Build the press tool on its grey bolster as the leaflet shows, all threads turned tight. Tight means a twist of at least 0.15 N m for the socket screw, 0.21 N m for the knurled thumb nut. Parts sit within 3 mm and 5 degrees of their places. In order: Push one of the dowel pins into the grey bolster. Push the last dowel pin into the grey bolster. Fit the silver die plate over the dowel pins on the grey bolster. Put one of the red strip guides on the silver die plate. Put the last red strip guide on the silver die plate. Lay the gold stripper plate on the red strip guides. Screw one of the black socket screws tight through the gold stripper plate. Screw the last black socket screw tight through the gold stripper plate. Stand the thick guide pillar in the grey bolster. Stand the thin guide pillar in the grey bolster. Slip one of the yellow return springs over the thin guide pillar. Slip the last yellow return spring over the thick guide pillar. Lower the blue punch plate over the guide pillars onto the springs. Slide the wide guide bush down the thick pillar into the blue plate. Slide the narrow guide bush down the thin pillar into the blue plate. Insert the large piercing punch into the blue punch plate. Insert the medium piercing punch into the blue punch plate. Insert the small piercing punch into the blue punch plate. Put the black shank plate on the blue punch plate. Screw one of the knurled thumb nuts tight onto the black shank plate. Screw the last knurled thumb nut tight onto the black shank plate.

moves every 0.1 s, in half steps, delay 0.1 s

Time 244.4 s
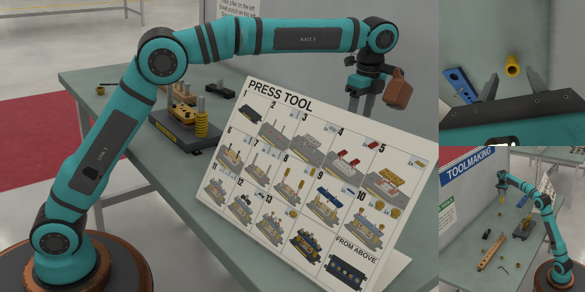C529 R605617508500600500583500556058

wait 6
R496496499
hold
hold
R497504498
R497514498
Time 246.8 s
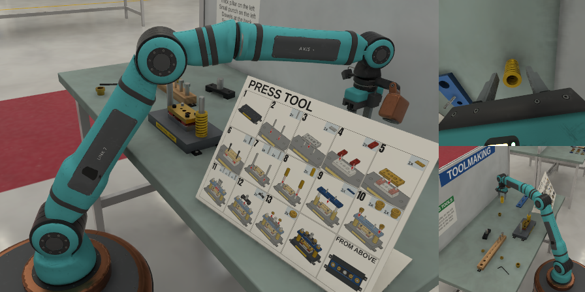C529 R605627508500600500583500556052

hold
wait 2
R498488499
R497480501
R493468500
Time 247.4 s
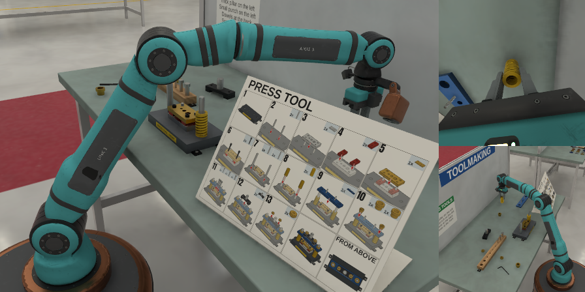C529 R605627508500600500583500556033

R483460503
R463452508
R438450513
R405448522
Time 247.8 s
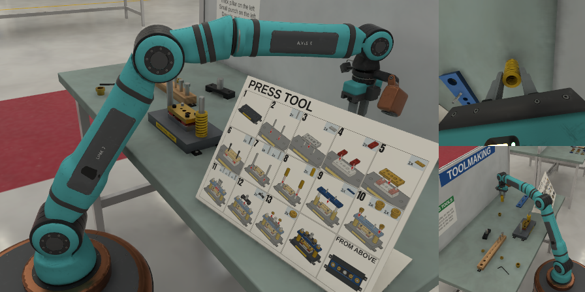C529 R602621509500600500583500556033

R377448528
R354446534
R339446538
R330448540
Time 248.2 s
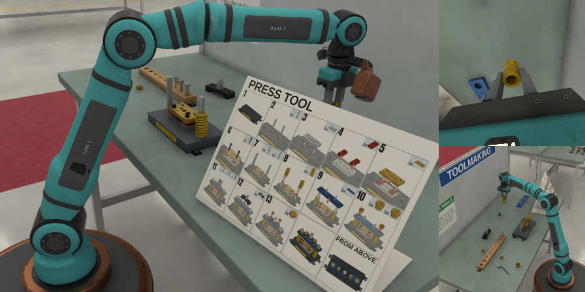C529 R583613513500600500583500556033

R328448540
R327448542
R328448541
R328448540
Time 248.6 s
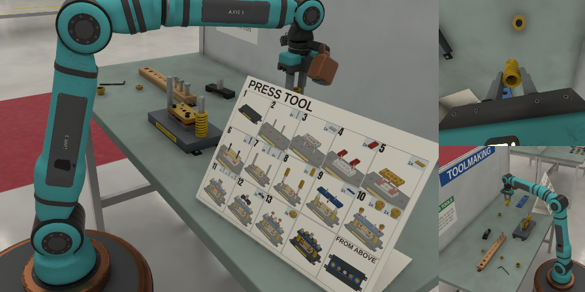C529 R556606520501600500583500556033

R328448541
R328448541
R327448542
R327450542
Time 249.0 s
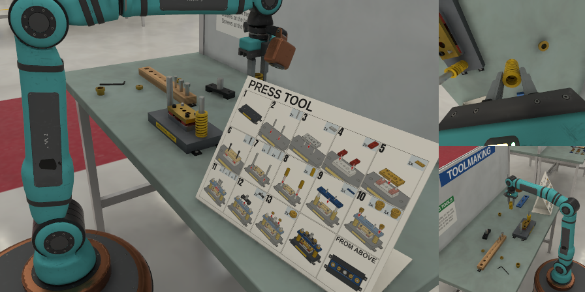C529 R529598527501600500583500556033

R327452542
R326456540
R326458540
R331462540
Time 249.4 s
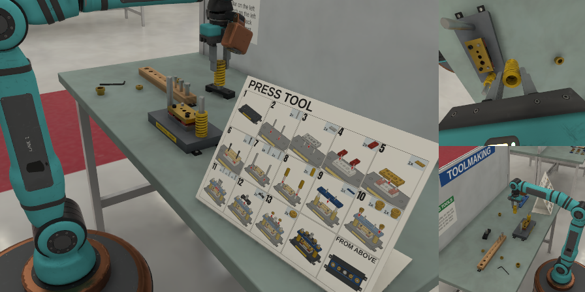C529 R502591533501600500583500556033

R336468539
R354476534
R377484528
R411494522
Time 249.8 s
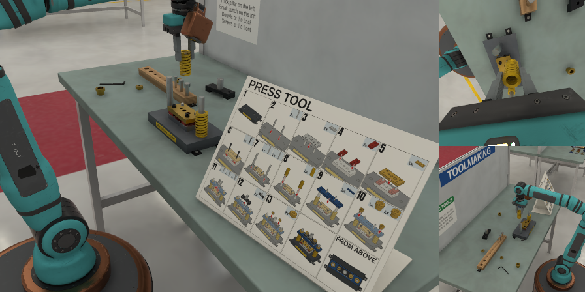C529 R477587539501600499583499556033

R439502515
R467506509
R483508503
R493506500
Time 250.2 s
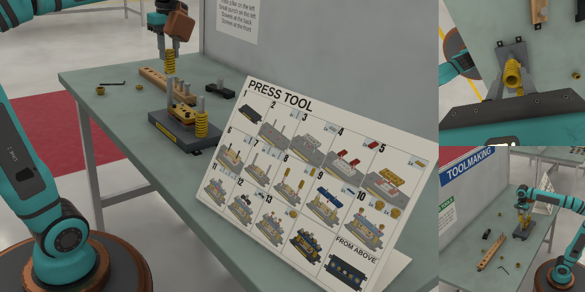C529 R467588542500600500583500556033

hold
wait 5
R501498498
hold
hold
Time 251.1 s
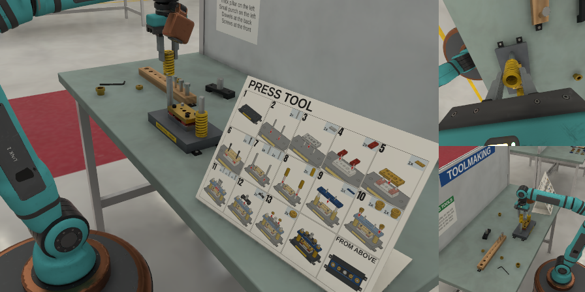C529 R467589542500600500583500556033

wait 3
R499498497
R499502497
R498506496
R497508498
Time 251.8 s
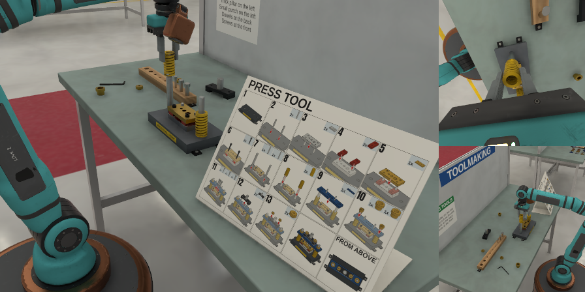C529 R467589542500600500583500556033

R497510498
R498510499
R498510499
R498508499
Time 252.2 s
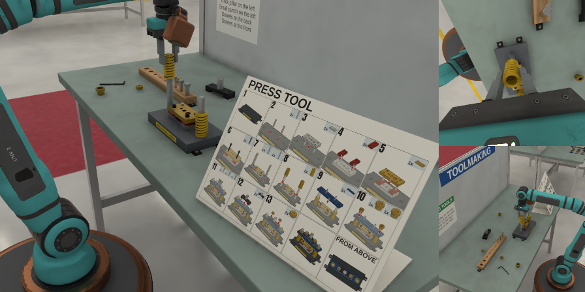C529 R467591542500600500583500556033

R499508497
R499506497
hold
hold
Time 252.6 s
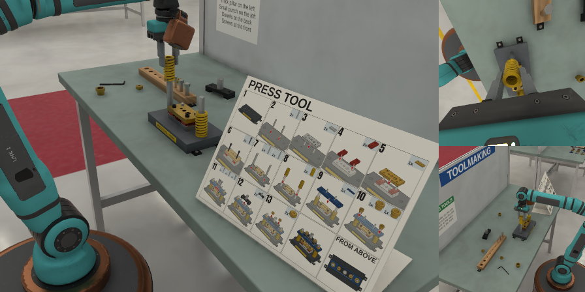C529 R467593542500600500583500556033

hold
R498502499
R498512499
R498528499
R498544499
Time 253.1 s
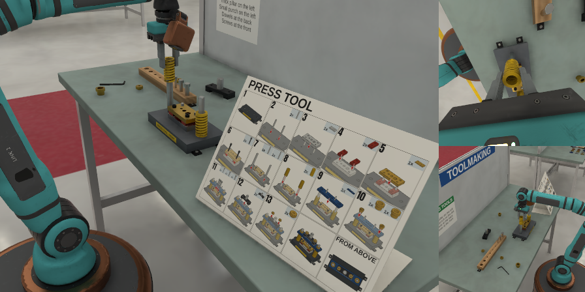C529 R467594542500600500583500556033

R498558499
R498568499
R498576499
R499578497
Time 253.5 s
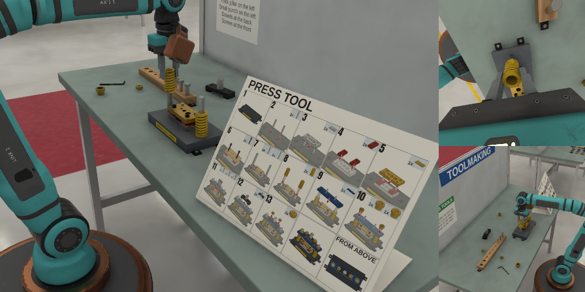C529 R467604542500600500583500556033

R499572497
R498564496
R498548499
R498532499
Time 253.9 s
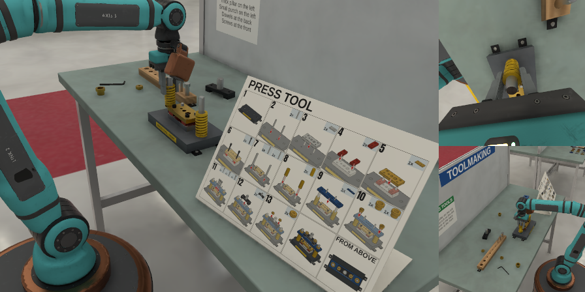C529 R467616542500600500583500556033

R498518499
hold
hold
hold
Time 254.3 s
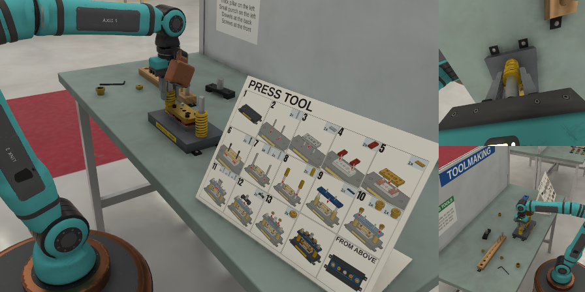C529 R467619542500600500583500556033

hold
R498498499500500500513
hold
hold
hold
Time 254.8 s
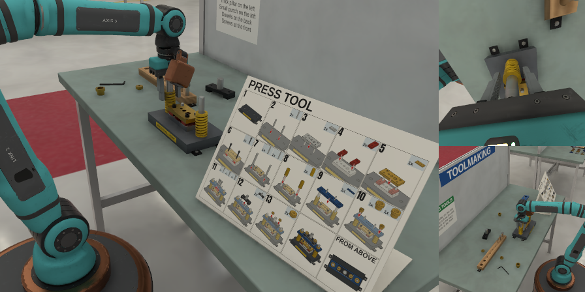C529 R467619542500600500583500556046

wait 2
R498486499
R498470499
R498442499
R499416497
R499398497
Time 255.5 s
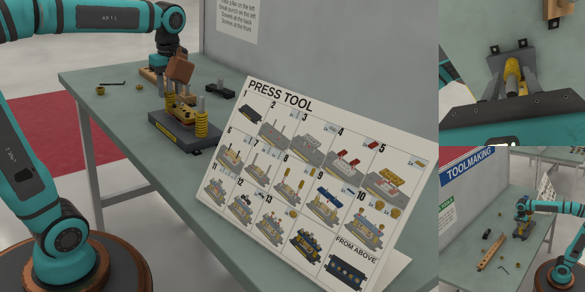C529 R467616542500600500583500556046

R499394497
R498410499
R498434499
R498460499
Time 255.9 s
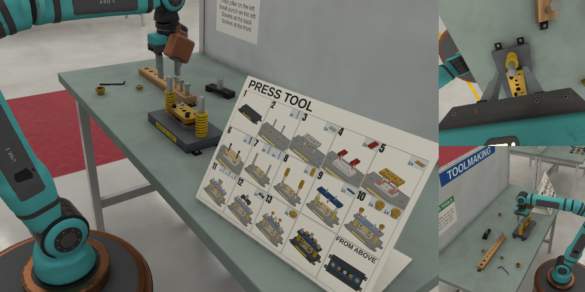C529 R467600541500600500583500556046

hold
hold
hold
hold
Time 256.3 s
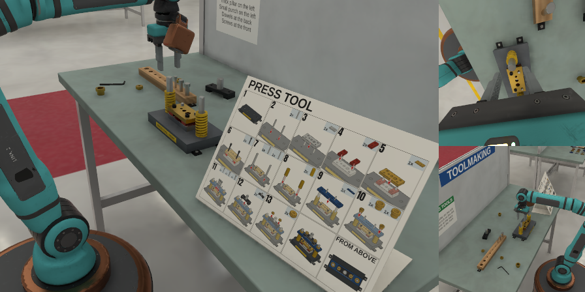C529 R467595542500600500583500556046

B500501500
B504506500
B510517500
B518530500
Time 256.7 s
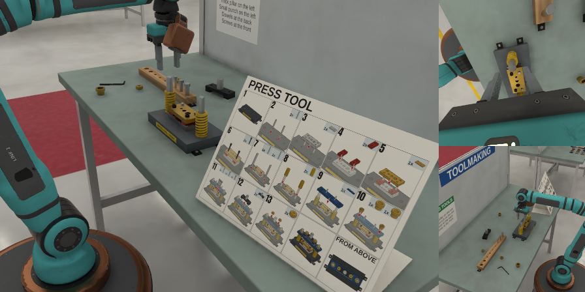C529 R466595543500600500583500556046

B524540500
B528547500
B530551500
B531553500
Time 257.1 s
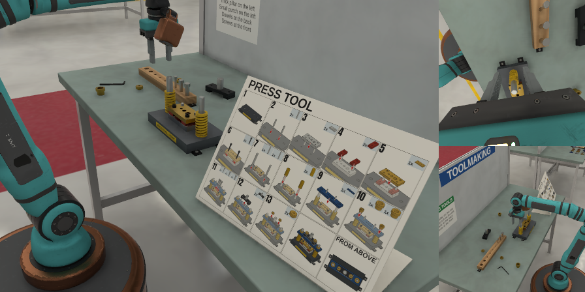C529 R457595562500600500583500556046

B530551500
B527545500
B522537500
B515526500
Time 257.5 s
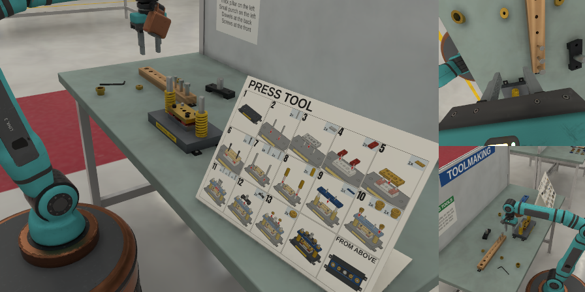C529 R446595584500600499583500556046

B508514500
hold
hold
hold
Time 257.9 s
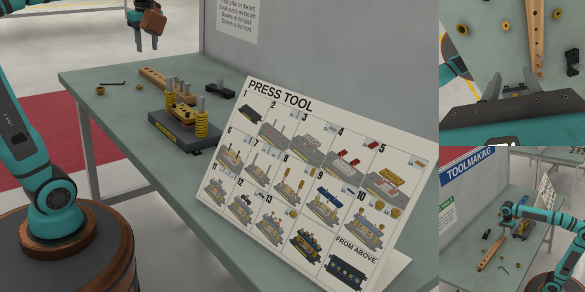C529 R443595589500600500583500556046

hold
hold
hold
R498492499500500500534
R499488497
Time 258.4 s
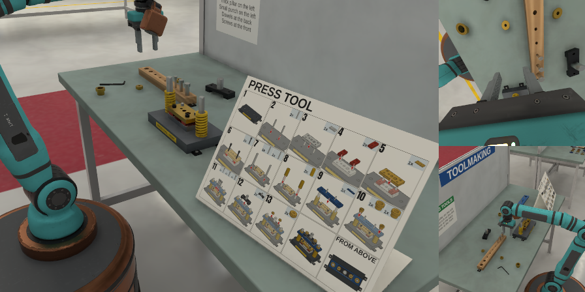C529 R443595589500600500583500556046

R507486490
R518488481
R538494463
R557500444
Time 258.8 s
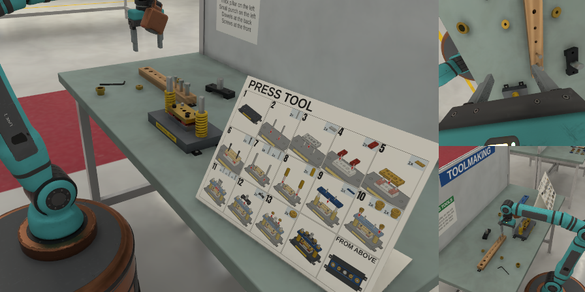C529 R444594588500600500583500556080

R581506420
R599508401
R613512388
R622514380
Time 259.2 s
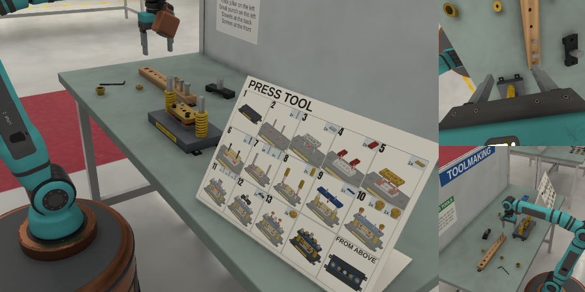C529 R456594577500600500582500557080

R626516378
R627518376
R627520376
R626522373
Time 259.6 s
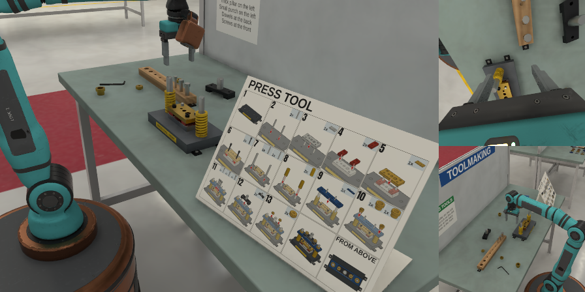C529 R475597559499600500583500557080

R626524373
R628524375
R627526376
R627526376
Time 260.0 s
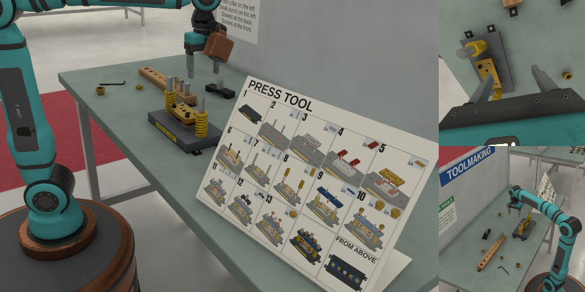C529 R496601539499600500583500556080

R625526375
R625526375
R626526378
R626528378
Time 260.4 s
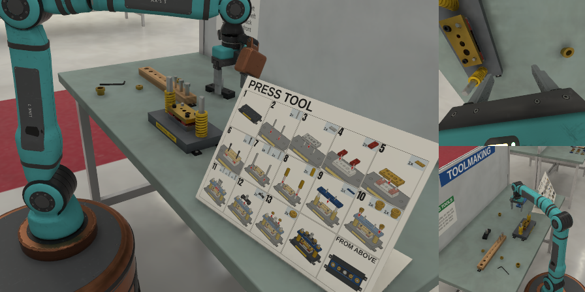C529 R516605520500600500583500556080

R626528378
R627528376
R627526376
R626526378
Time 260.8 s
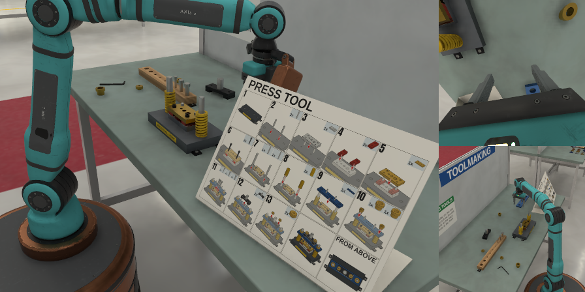C529 R536610501500600500582500557080

R625526377
R624526379
R623526381
R618526385
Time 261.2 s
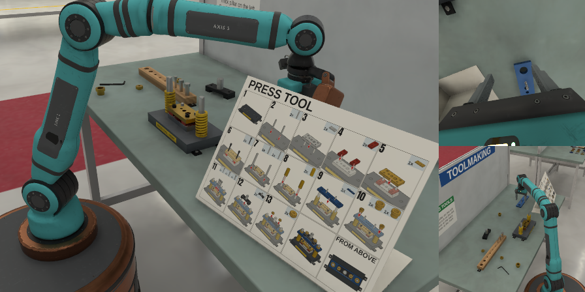C529 R557614481500600500583500556080

R603524399
R585524415
R561520440
R540518459
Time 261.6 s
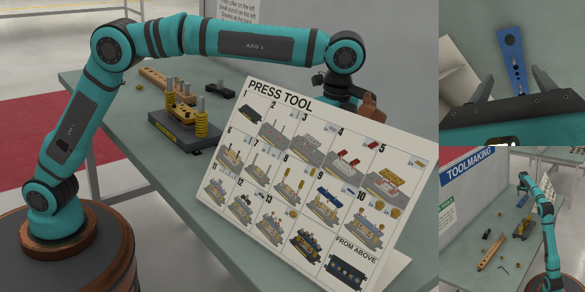C529 R575618464500600500583500556080

R520514478
R508510488
hold
hold
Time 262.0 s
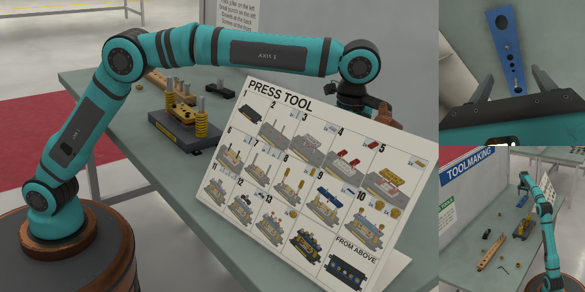C529 R580621459500600500583500556080

hold
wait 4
R496496502
hold
hold
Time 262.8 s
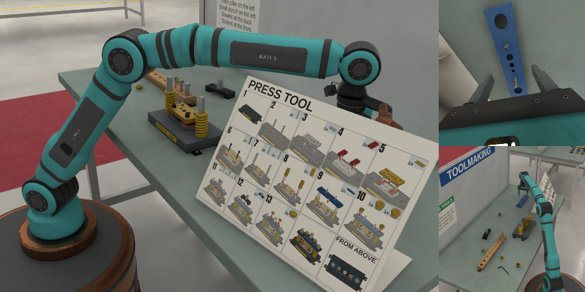C529 R580622459500600500583500556080

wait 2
R497504498
R497514498
R497534498
R497550498
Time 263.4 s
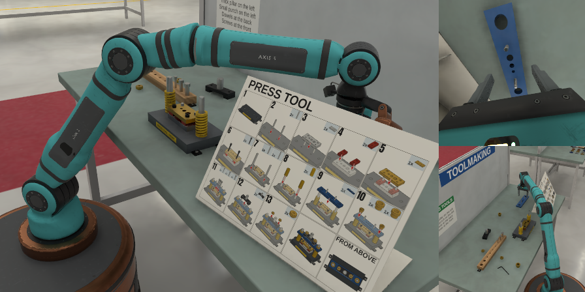C529 R580623459500600500583500556080

R496564499
R496566499
R496554499
R497538501
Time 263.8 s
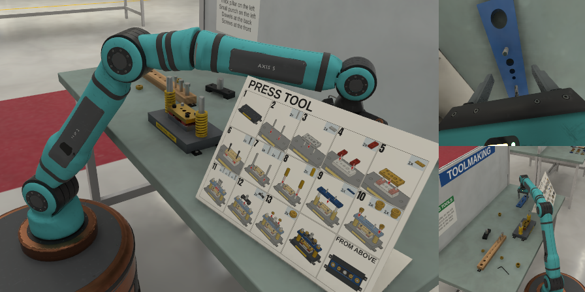C529 R580632459500600500583500556080

R498520499
hold
R498502499
hold
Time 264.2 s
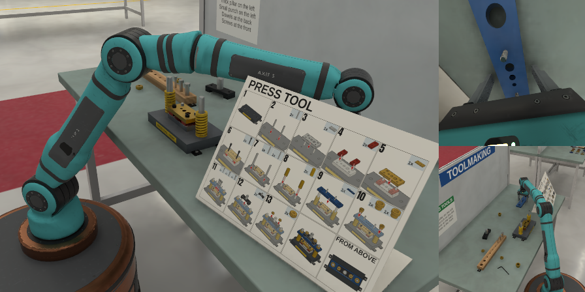C529 R580637459500600500583500556080

hold
hold
R497496501501500498465
hold
hold
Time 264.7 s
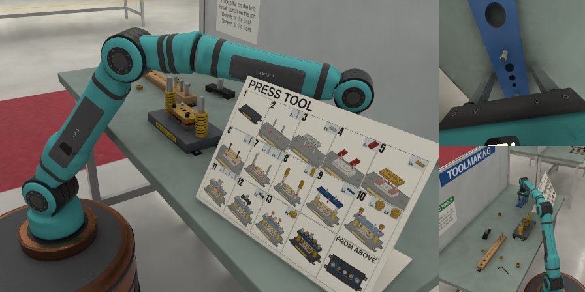C529 R580638459500600500583500556070

hold
hold
hold
R496490499
R496480499
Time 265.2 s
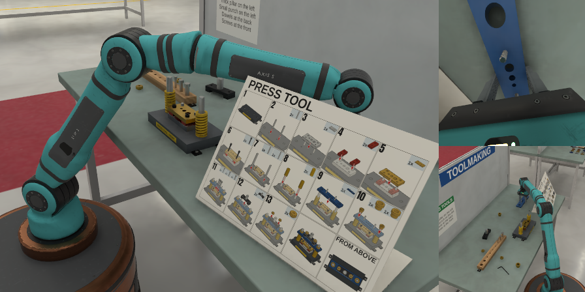C529 R580638459500600500583500556056

R494468501500498500500
R491454503500494500500
R477438513500478500500
R460434523500460500500
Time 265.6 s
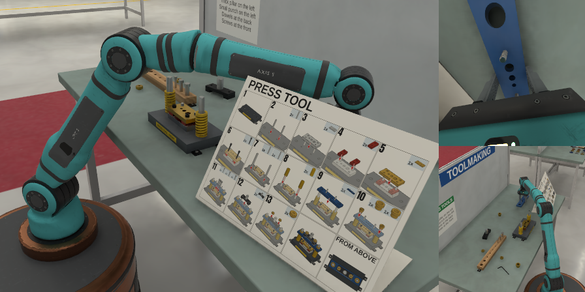C529 R579635460500600500581500558056

R436422539500438500500
R414420553501420498500
R395420564501406499500
R381424571500398497500
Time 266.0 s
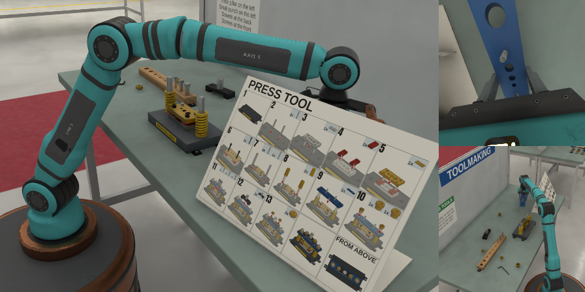C529 R569625466500600500556500583056

R373426577500396500500
R372428578500394500500
R370428579500394500500
R371428579500394500500
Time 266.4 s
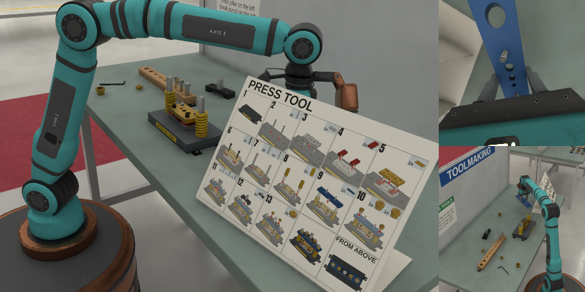C529 R550615478500600500499500600056

R371428579502394500500
R370430580502394500500
R371434579502396501500
R369438578500396500500
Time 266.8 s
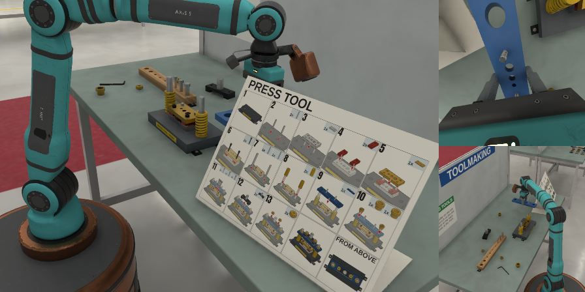C529 R529606491500600500442500582056

R370442579500394500500
R370448580500394500500
R371456580501394502500
R371464578501394502500
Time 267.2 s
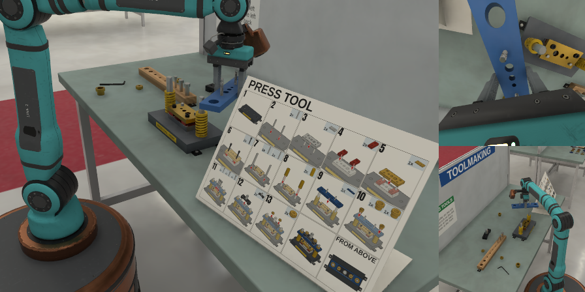C529 R509599504500600500406500534056

R376474576501394502500
R382480573500398500500
R398488563500408500500
R416492550502422500500
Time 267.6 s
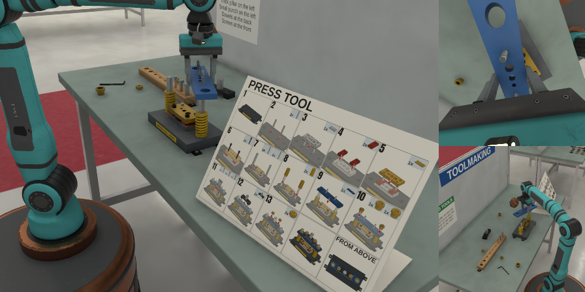C529 R490596516500600499403500476056

R441498533502444501500
R462502520502464501500
R480504512500482500500
R491502506
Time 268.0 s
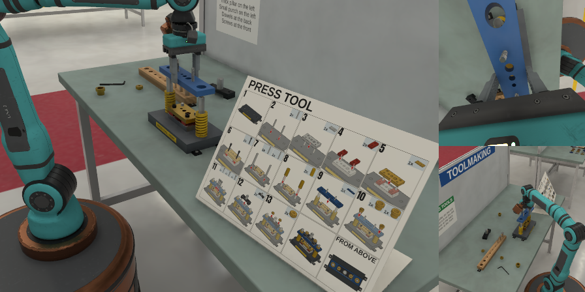C529 R480598521500600500415500447056

R496498502
hold
hold
R497488498500500500500
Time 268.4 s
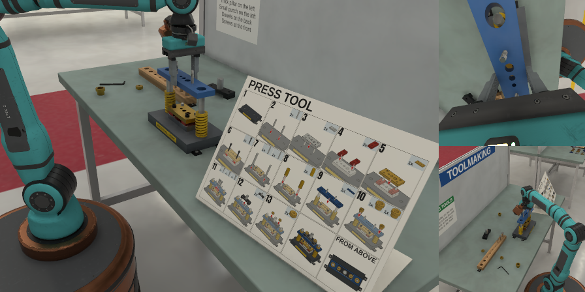C529 R480599522500600500416500445056

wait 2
R497490501
R497492501500498500500
R497494501
R497496501
R497498501
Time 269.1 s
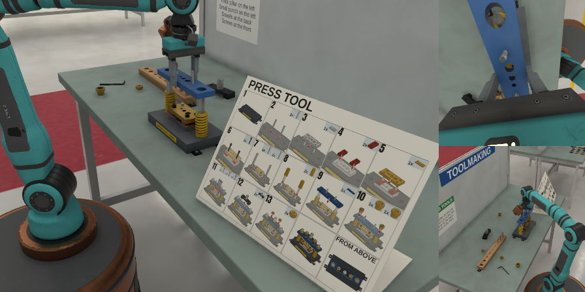C529 R480600522500600500417500444056

R497500501
R497502498
R497502498
R497502498
